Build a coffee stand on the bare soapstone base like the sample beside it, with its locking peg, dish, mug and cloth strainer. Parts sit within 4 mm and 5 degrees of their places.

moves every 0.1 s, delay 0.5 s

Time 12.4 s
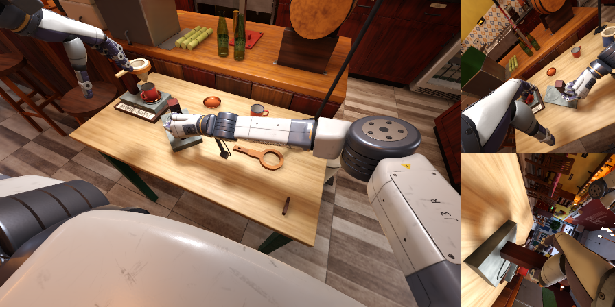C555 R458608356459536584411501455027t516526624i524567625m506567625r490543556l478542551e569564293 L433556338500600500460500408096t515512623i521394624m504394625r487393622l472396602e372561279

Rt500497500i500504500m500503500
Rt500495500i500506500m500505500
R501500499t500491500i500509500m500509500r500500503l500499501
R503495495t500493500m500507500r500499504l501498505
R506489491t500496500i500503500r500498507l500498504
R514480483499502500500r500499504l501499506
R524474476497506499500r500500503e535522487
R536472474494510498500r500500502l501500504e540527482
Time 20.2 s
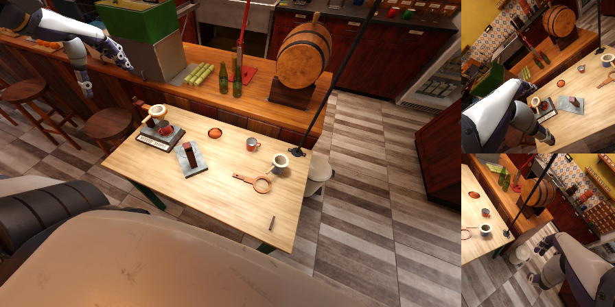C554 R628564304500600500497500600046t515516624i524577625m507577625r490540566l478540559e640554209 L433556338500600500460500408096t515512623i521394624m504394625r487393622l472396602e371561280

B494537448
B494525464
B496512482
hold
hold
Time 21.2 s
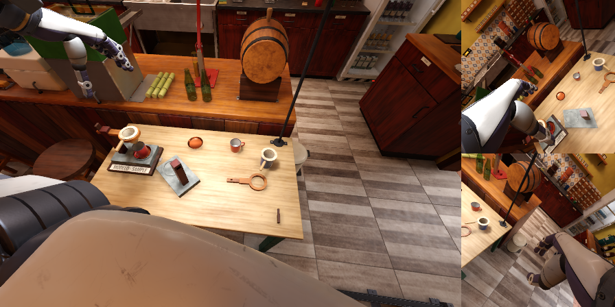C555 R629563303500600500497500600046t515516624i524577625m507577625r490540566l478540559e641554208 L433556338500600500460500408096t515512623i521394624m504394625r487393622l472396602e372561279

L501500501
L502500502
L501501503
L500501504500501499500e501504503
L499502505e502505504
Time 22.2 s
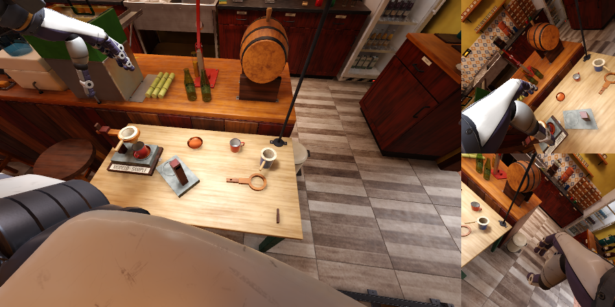C555 R629563303500600500497500600046t515516624i524577625m507577625r490540566l478540559e641554208 L433556340501600500459500409096t515512623i521394624m504394625r487393622l472396602e373562280

L502502511501502499500e503504507
L502503512501502500500e504505509
L503503513502502500500e504503508
L504503514502502500500e504503508
L505503515502502500500e505504510
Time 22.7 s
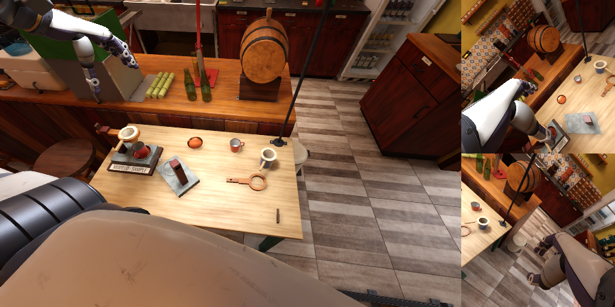C555 R629563303500600500497500600046t515516624i524577625m507577625r490540566l478540559e641554208 L434558345502600502457502410096t515512623i521394624m504394625r487393622l472396602e374564283

L505502515502502501500e505504511
L506502516502503501500e505502511
L506502516502503501500e506502512
L507502516502502501500e507502513
L508502516502502501500e507502513
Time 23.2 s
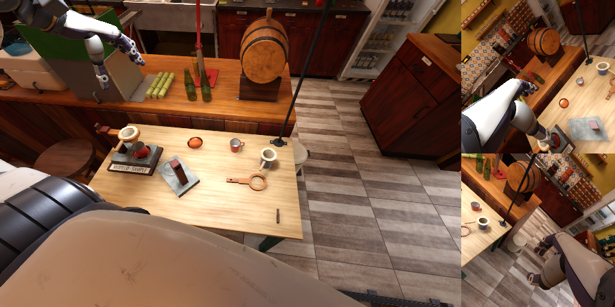C555 R629563303500600500497500600046t515516624i524577625m507577625r490540566l478540559e641554208 L436559352503600504454505411096t515512623i521394624m504394625r487393622l472396602e376566288

L509503515501502500500e508502514
L512504514500502499500e508503513
L515505514499502498500e510504515
L519506512499502497500e512506516
L524507511498502496500e514507518
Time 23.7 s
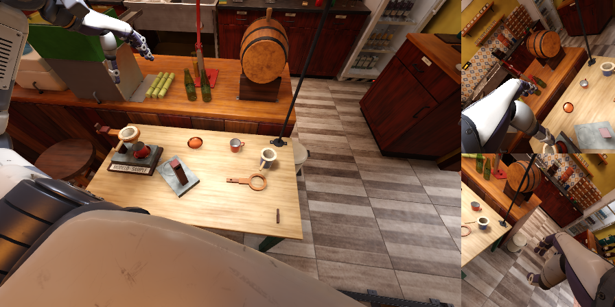C555 R629563303500600500497500600046t515516624i524577625m507577625r490540566l478540559e641554208 L440560361501600507449507414096t515512623i521394624m504394625r487393622l472396602e379567295

L528505510497502496500
L531503508496503496500e516501521
L533502507497503497500e517500521
L534500506497503497500e516496520
L533498504498503498500e516494519
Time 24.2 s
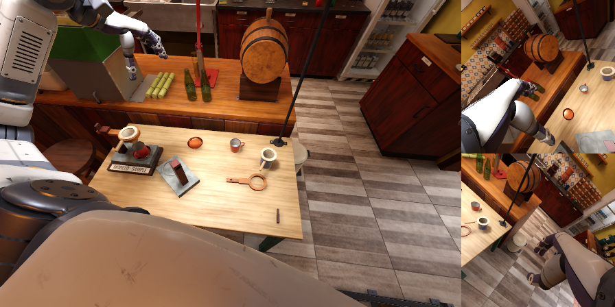C555 R629563303500600500497500600046t515516624i524577625m507577625r490540566l478540559e641554208 L448563367505600505447507416096t515512623i521394624m504394625r487393622l472396602e385569303

L532496503498503499500e517493519
L531496503499503500500e517491518
L529495502500503501500e515487516
L527494501500502502500e513486514
L524493501500502502500e513485513
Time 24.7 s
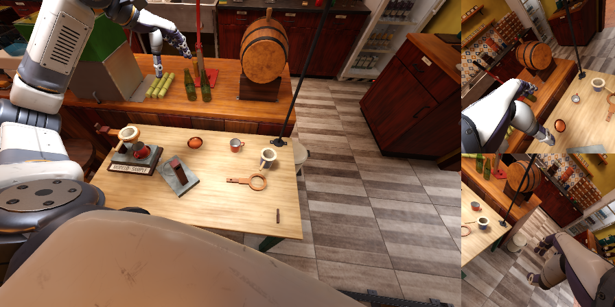C555 R629563303500600500497500600046t515516624i524577625m507577625r490540566l478540559e641554208 L467563371510599498442505419096t515512623i521394624m504394625r487393622l472396602e394567314

L522493500500502502500e513485512
L520494500501501502500e510485509
L517494500501500502500e510486508
L514494500501500503500e509486507
L512495500501501503500e508487506
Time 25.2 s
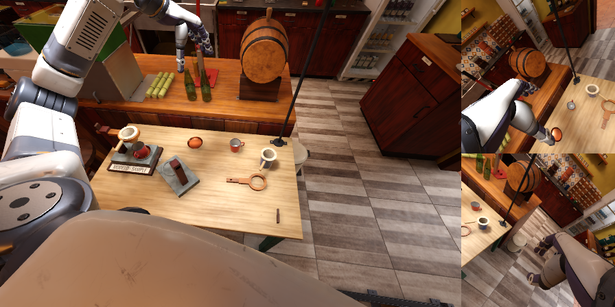C555 R629563303500600500497500600046t515516624i524577625m507577625r490540566l478540559e641554208 L481561371508600497439502421096t515512623i521394624m504394625r487393622l472396602e402561322

L511495500501501502500e506488505
L509496500501500501500e504491503
L506497500501500501500e505494503
L504497500501500501500e503495501
L502499500501500501500e502496501
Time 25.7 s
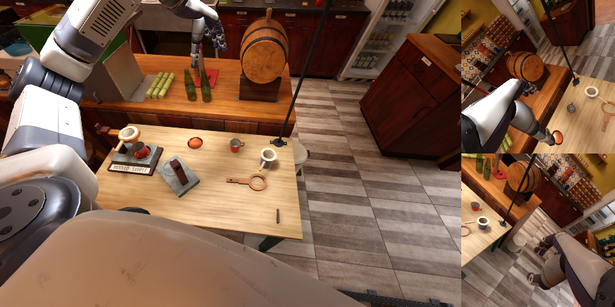C555 R629564303500600500497500600046t515516624i524577625m507577625r490540566l478540559e641554208 L489558371502600498438500422096t515512623i521394624m504394625r487393622l472396602e408554327

L501499500
hold
hold
hold
Lr500502500
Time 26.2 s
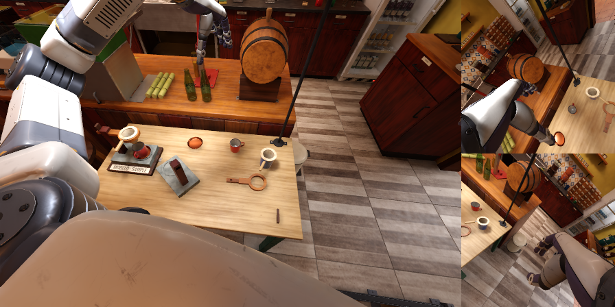C555 R629563303500600500497500600046t515516624i524577625m507577625r490540566l478540559e641554208 L492556372500600500437500422096t515512623i521394624m504394625r487393622l472396602e410550328

Li501500500m501500500r500520501l501508504
Li502500500r501552487l503537506
Lm502500500r502563458l507561486
Li502500500r502543447l507555457
Lr502516459l505528453
Lr501502485
Lr500500498l500499493
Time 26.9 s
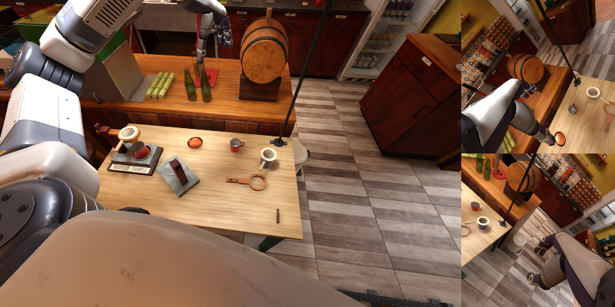C555 R629563303500600500497500600046t515516624i524577625m507577625r490540566l478540559e641554208 L492556372500600500437500422096t515512623i522395624m505394625r488416622l473407607e410550328

L500501500t500496501i500504501m500504500r500500497l500499497
L498507502t500490503i500508503m500505501
L495516504500499500500t500497501i500503501m500504500l500500498
L489531507500498500500
L485544509500498500500
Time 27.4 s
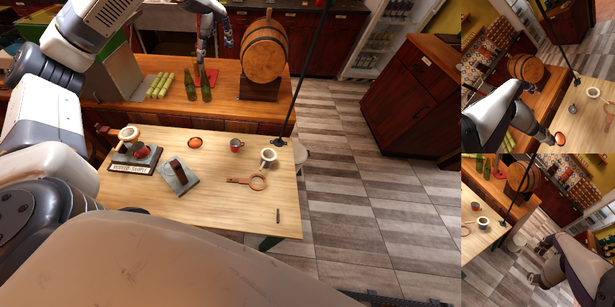C555 R629563303500600500497500600046t515516624i524577625m507577625r490540566l478540559e641554208 L492556372500600500437500422096t515512623i524395624m506394625r490461569l479461562e410550328

L481553511500497500500
L480559513500497500500
L480561513500497500500
L480561513500497500500e483510484
L480561513500496500500
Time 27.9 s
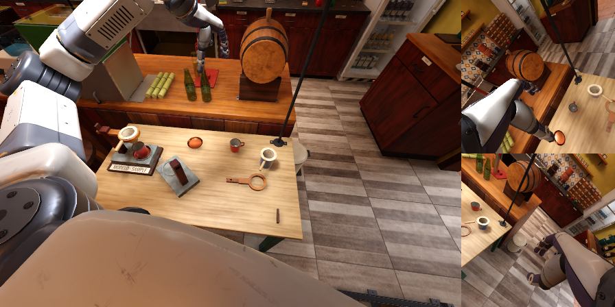C555 R629563303500600500497500600046t515516624i524577625m507577625r490540566l478540559e641554208 L488568374500600500439500421094t515508624i524399626m506399625r490460566l479461560e404555325

L480560513500496500500
L480560513500497500500
L479561513500497500500
L479560513501497500500
L480560513501497500500
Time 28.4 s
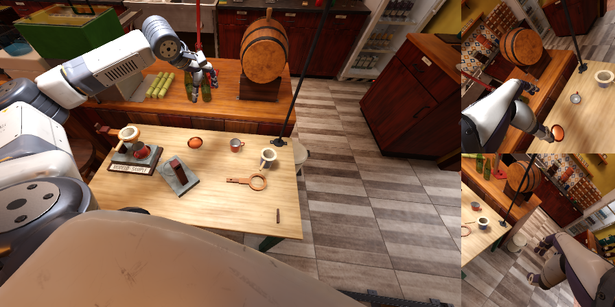C555 R629563303500600500497500600046t515516624i524577625m507577625r490540566l478540559e641554208 L477603382500600499445499417095t515508624i524399626m506399625r490460566l479461560e395562316

L480560513500497500500
L480561512500497500500e508516502
L480561513500496500500
L480559513501496500500
L481556512501497500500
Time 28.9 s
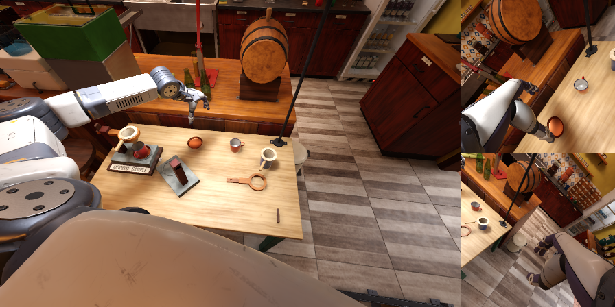C555 R629563303500600500497500600046t515516624i524577625m507577625r490540566l478540559e641554208 L467632388500600500449500414095t515508624i524399626m506399625r490460566l479461560e394570313

L483550511501498500500
L488537508500498500500
L493523505
L497510502
L499503500
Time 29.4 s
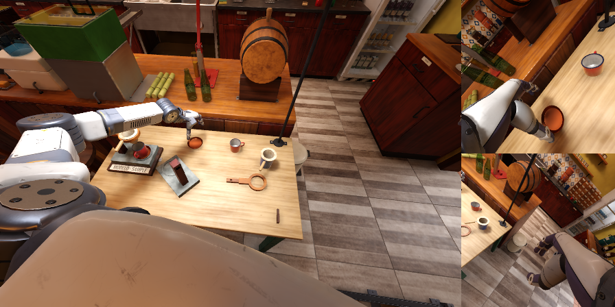C555 R629564303500600500497500600046t515516624i524577625m507577625r490540566l478540559e641554208 L456664395500600499454500411095t515508624i524399626m506399625r490460566l479461560e400581314

hold
hold
L500506501
L501513501501499500500
L501519501
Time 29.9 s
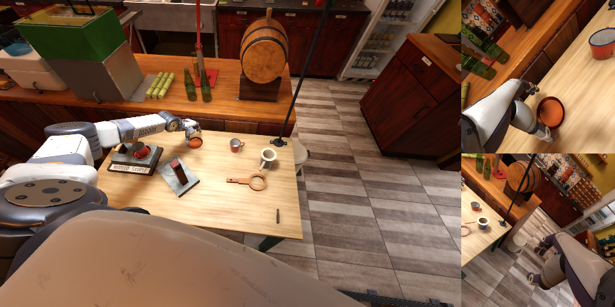C555 R629564303500600500497500600046t515516624i524577625m507577625r490540566l478540559e641554208 L453675397500600499455499411095t515508624i524399626m506399625r490460566l479461560e404586315

L501521501
L500519501
L500515500
L500508500
L500503500
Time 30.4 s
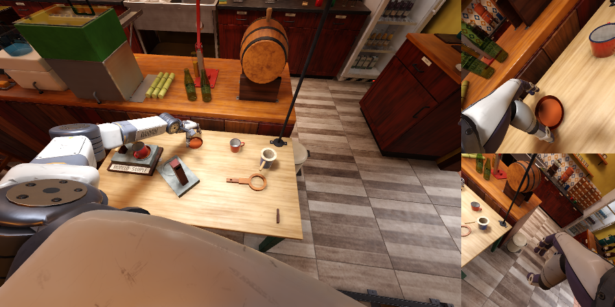C555 R629563303500600500497500600046t515516624i524577625m507577625r490540566l478540559e641554208 L453681397500600500456500410095t515508624i524399626m506399625r490460566l479461560e407589315

hold
L499500500500500501500
L500500500
hold
hold
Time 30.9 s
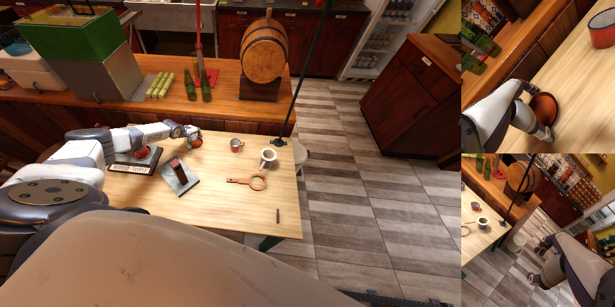C555 R629563303500600500497500600046t515516624i524577625m507577625r490540566l478540559e641554208 L453686398500600500456500410095t515508624i524399626m506399625r490460566l479461560e410592316

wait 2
Lt500495500i500504500m500505500
hold
Li500504500m500505500
Lt500496500i500503500m500505500
Lt500495500i500503500m500505500
Lt500495500i500503500m500505500
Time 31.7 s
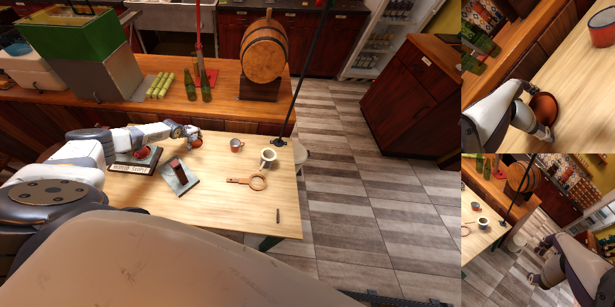C555 R629563303500600500497500600046t515516624i524577625m507577625r490540566l478540559e641554208 L453686398499600500456500410094t515508624i524399626m506399625r490460566l479461560e410592316

Lt500501500i500500499m501500500
Lt500495501i500501500m500502500l500500499
Lt500488501i500503501m500505500r500500497l500500498
Lt500483501i499506501m500507500l501500497
Li499507501m500508500r500500497
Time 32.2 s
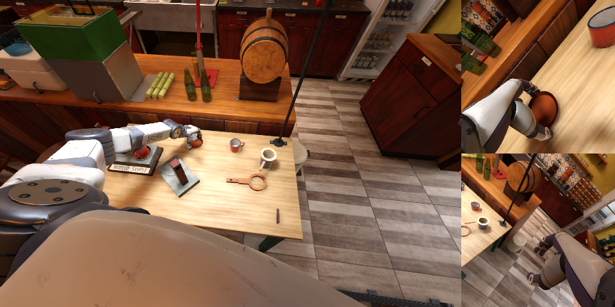C555 R629563303500600500497500600046t515516624i524577625m507577625r490540566l478540559e641554208 L453686398499600500456500410080t515501624i524405626m506407625r490460566l479461560e410592316

Li499508501m500509500r500500497l501499497
Lr500500497
Lr500500497l500500498
Lr500500497l500500498
L500496500
L500489500r500499497l500499498
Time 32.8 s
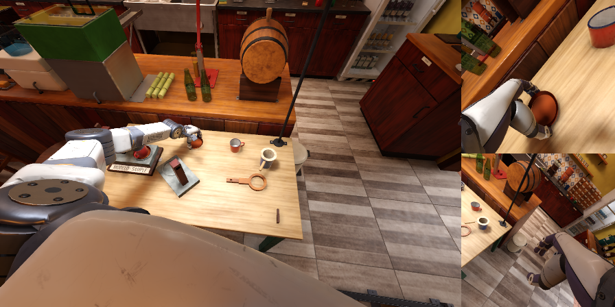C555 R629563303500600500497500600046t515516624i524577625m507577625r490540566l478540559e641554208 L453686398499600500456500410078t515499625i524405626m506407625r490460563l479461556e410592316

L495481492500504500500e482484497
L487476477500511500500e468474491
L479477462500517500500m500507499r499499499l500499499
L474482452500521499500
L471488447499524499500e462479469
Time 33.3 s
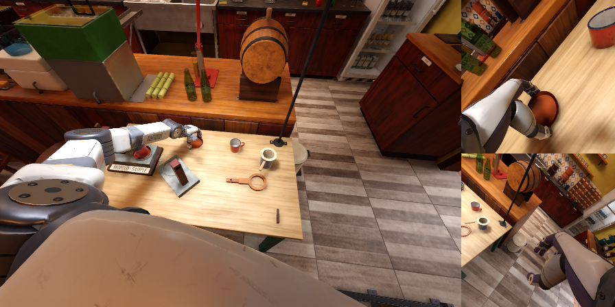C555 R629564303500600500497500600046t515516624i524577625m507577625r490540566l478540559e641554208 L453684397499600500456500410078t515499625i524406626m506408626r490460559l479460553e409591315

L471491446499525500500r500498499l500499499e467483468
L473493448499525500500
L474495451500524499500
L478499459500520499500
L485504473499513499500
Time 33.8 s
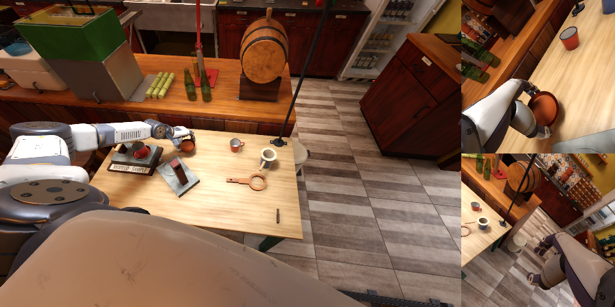C555 R629563303500600500497500600046t515516624i524577625m507577625r490540566l478540559e641554208 L442674378499600501431500428078t515499625i524406626m506408625r490459557l478459552e390578306

L493506487499507500500
L497505495
hold
hold
hold
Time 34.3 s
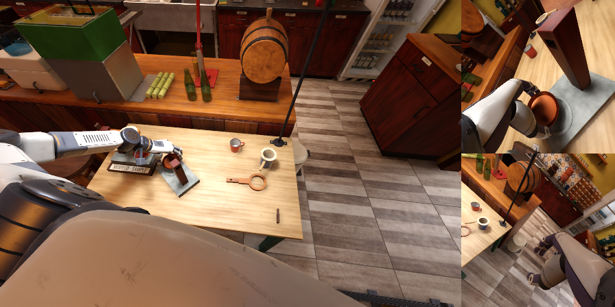C555 R629563303500600500497500600046t515516624i524577625m507577625r490540566l478540559e641554208 L430673355500600500409500459078t515499625i524406626m506408625r490457556l478458551e380570295

L501503501497500499500
L501507502495500498500
L501511502495500498500
L501511501496500498500
L501509500
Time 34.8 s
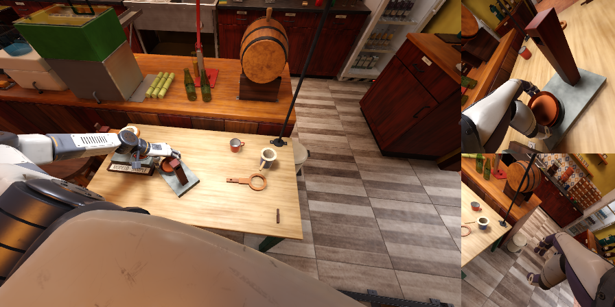C555 R629563303500600500497500600046t515516624i524577625m507577625r490540566l478540559e641554208 L429674354500600500408500460078t515499625i524406626m506408625r490457556l478458551e380570294

L500506500
L500503500
hold
L500501500
hold
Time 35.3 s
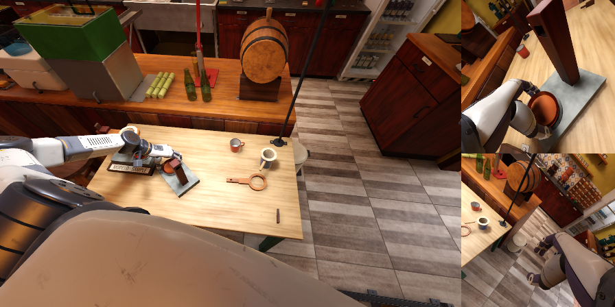C555 R629563303500600500497500600046t515516624i524577625m507577625r490540566l478540559e641554208 L430679355503600493408500460078t515499625i524406626m506408625r490457556l478458551e383577295

Lt500489500i500505500m500505500
Lt500496500i500502500m500502500
Lt500501500i500499500m500499500
Lt500503500i500496500m500497500
Lt500504500m500494500
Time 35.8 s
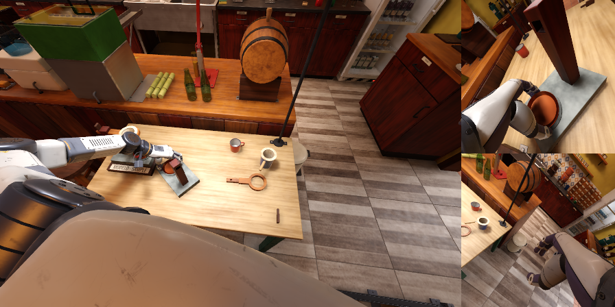C555 R629563303500600500497500600046t515516624i524577625m507577625r490540566l478540559e641554208 L430680355503600493408500460078t515500624i524406626m506408625r490457556l478458551e383577295

Lt500507500i500493500m500490500r500500503l501502503
L500499500t500505500i500496500r500501504l500501503
L500493500m501496500r500502507l500501504
L500485501r500501504l500501502
L503472502500499500500m500501500r500499504l501503504
L508461504500497500500r500500502l501502503
L521459510501494500500r500500502l501501503
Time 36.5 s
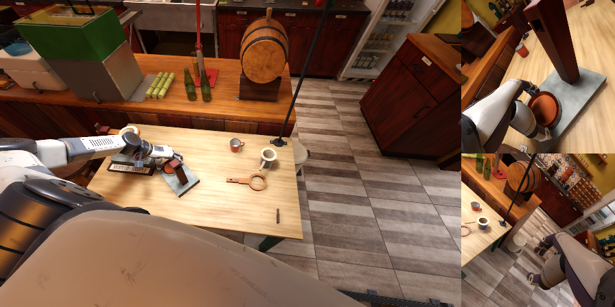C555 R629563303500600500497500600046t515516624i524577625m507577625r490540566l478540559e641554208 L430680355503600493408500460095t515508624i524398625m506398625r490458558l478459553e383577295

L536464515501490501500
L546477519500487501500r500501501
L551488522501485500500r500501501l500499501
L554495523501484500500
L555497524501483501500r500500501
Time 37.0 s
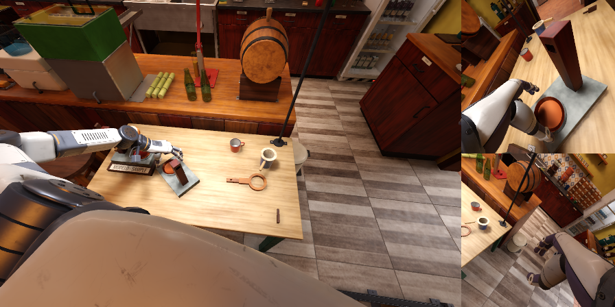C555 R629563303500600500497500600046t515516624i524577625m507577625r490540566l478540559e641554208 L432667356503600493410500457095t515508624i524398626m506398625r490459564l479462558e380567295

L556499524501483501500
L556500524502483501500
L555501524502483501500e540534522
L555503524502483501500e546533522
L555507524501483502500
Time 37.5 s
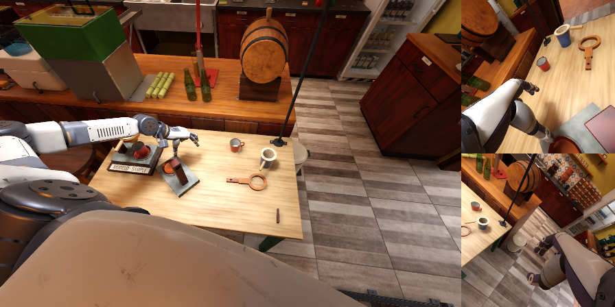C555 R629563303500600500497500600046t515516624i524577625m507577625r490540566l478540559e641554208 L458658367503600496423499436095t515508624i524398626m506398625r490460565l479461559e387575303

L554511523501484502500
L548516521501486501500
L540521517501488501500
L526521511501492501500
L514516505501495501500
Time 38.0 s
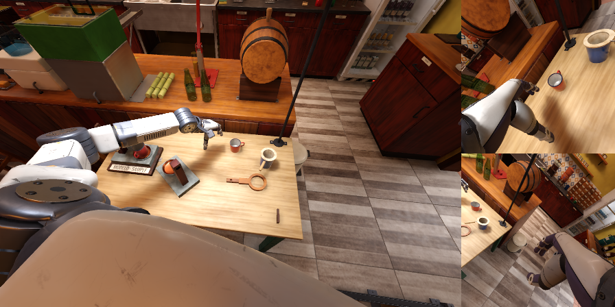C555 R629563303500600500497500600046t515516624i524577625m507577625r490540566l478540559e641554208 L488659379502600498446500416095t515508624i524398626m506398625r490460566l479461559e410593315

L504510502
hold
hold
hold
L500506500t500495500i500504500m500506500
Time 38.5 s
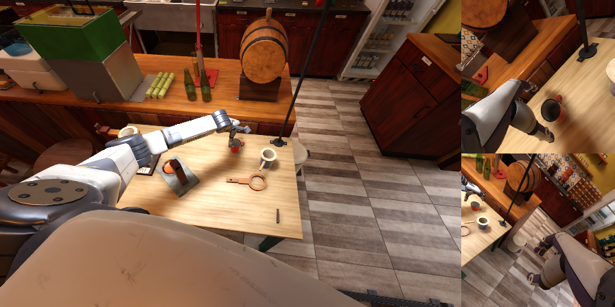C555 R628564303500600500497500600046t515516624i524577625m507577625r490540566l478540559e641554208 L508667388500600500464500407095t515508624i524398626m506398625r490459566l479461559e433603319

L500511499t500494501i500506501m500501501
L500517499t500494501i500502500m500503500r500500499l500500499
L500519499t500497499i500502499m500505500r500501500l500501500
L501517499t500498499i500502499m500504500
L500513500t500498499i500503499m500505500r500500501l500500501
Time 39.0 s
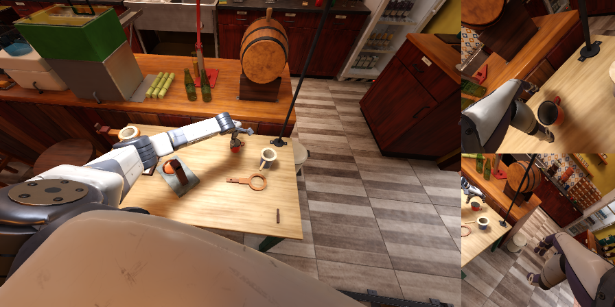C555 R629563303500600500497500600046t515516624i524577625m507577625r490540566l478540559e641554208 L509669389500600500465500406093t515507624i524399626m506399625r490459566l479461559e434604319

L500507500t500499500i500501500m500501500
Lt500493501i500504501m500505500r500499499l500499499
Lt500498500i500503500m501503500r500500499l501500500
Lt500494500i500504500l501500499
Lt500498500i500503500m500504500r500500501l500500501
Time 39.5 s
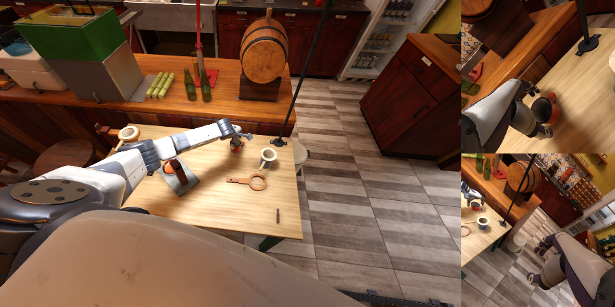C555 R629563303500600500497500600046t515516624i524577625m507577625r490540566l478540559e641554208 L509677388500600500465500406081t515501624i524405625m506405625r490460566l478461559e437607317

Lt500496500i500505500m500505500
Lt500496500i500505500m500505500
Li500504500m500505500
Lt500496500i500505500m500505500
Lt500496500i500505500m500505500
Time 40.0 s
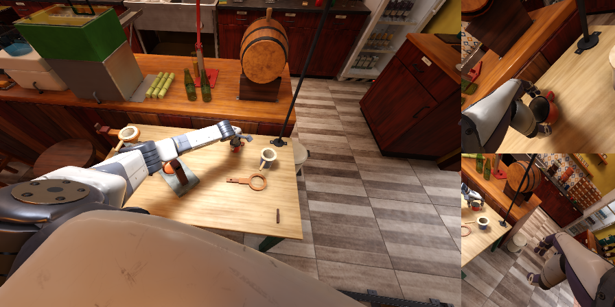C555 R629563303500600500497500600046t515516624i524577625m507577625r490540566l478540559e641554208 L509678388500600500465500406070t515494625i524410625m507409625r490460566l479461559e437607317

Lt500496500i500505500m500505500
Lt500496500i500505500m500505500
Lt500496500i500505500m500505500
Lt500501500i500501500m500501500
Lt500493499i500502499m500502499r500500499l501500499
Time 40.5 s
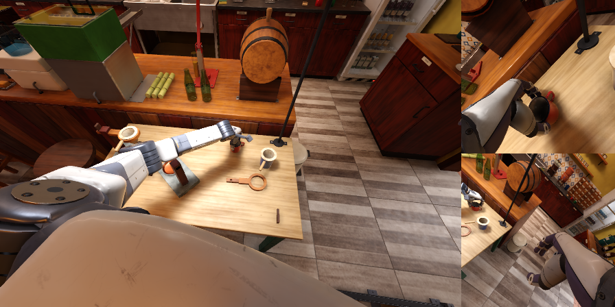C555 R629563303500600500497500600046t515516624i524577625m507577625r490540566l478540559e641554208 L509678388500600500465500406057t515490625i524417625m506418625r490460566l478461560e437607317

Lt501486498i499505499m500505498r500500497l501500497
Lt501481497i499508499m500508498
L500500500t501483498r500500497
Lt501482498i499510499m500510498r500500497l501500497
Lr500500497
Lr500500497
L500499500r500500497l500500498
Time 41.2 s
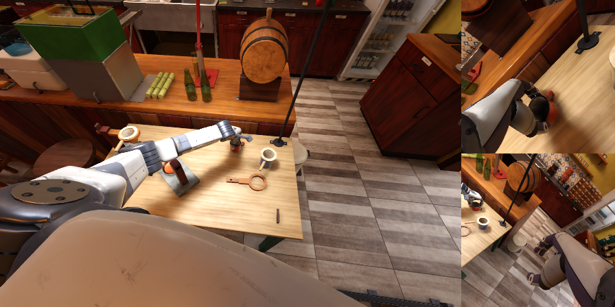C555 R629563303500600500497500600046t515516624i524577625m507577625r490540566l478540559e641554208 L509678388500600500465500406051t515487624i524421625m506421625r490460565l479461558e437607317

L500493500
L498484500r500499497l500500498
L490471496500498500500e480489504
L479463491500496500500
L463467485500492500500r499499499l500499499
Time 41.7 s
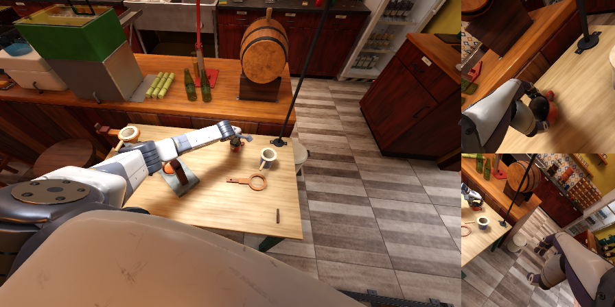C555 R629563303500600500497500600046t515516624i524577625m507577625r490540566l478540559e641554208 L509678388500600500465500406050t515487624i524421625m506421625r490460560l479461554e437607317

L450477479499489500500
L443487475499488500500
L441493475500488499500r500499499l500499499
L441498475500487500500e452479477
L441500475499487500500
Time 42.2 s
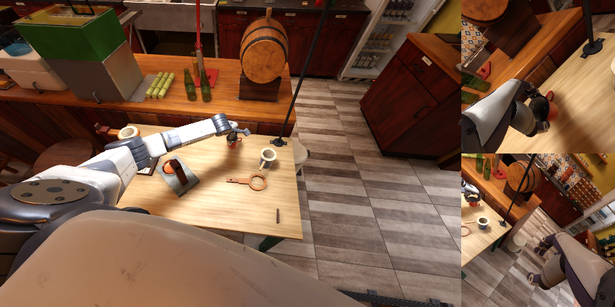C555 R629563303500600500497500600046t515516624i524577625m507577625r490540566l478540559e641554208 L498663384500600500474500404050t515487624i524421625m506421625r490459557l479460552e424602316

L442500474499488500500
L441500474500488500500
L441501475500487500500
L442502475499487500500
L446503477499488500500
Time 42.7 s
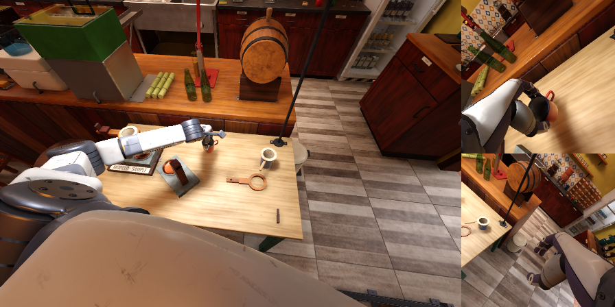C555 R629563303500600500497500600046t515516624i524577625m507577625r490540566l478540559e641554208 L467661370501600500496500400050t515487624i524421625m506421625r490458556l478459551e398593305

L453505480500490500500
L468508486500493501500
L482509492499496501500
L493506497
hold
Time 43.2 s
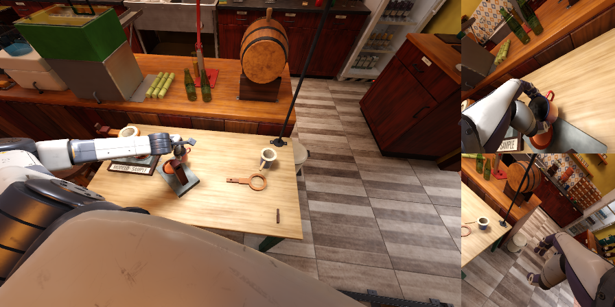C555 R629563303500600500497500600046t515516624i524577625m507577625r490540566l478540559e641554208 L440661359501600500517500401050t515487624i524421625m506421625r490458556l478459551e381574294

hold
hold
hold
hold
L501500500
